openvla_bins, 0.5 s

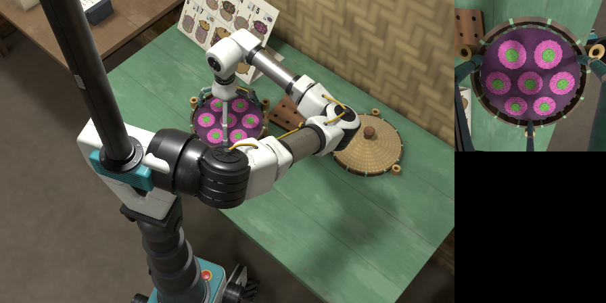R 3 -100 1644, 5 54 84, -90 39 -20, 175, tips 0 -110 190, 94 54 190, -94 55 189. Base. Camera 1494, -5 -54 -84

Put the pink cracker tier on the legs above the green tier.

133 106 105 128 128 125 255 128 143 136 114 120 136 142 121 136 128 128 128
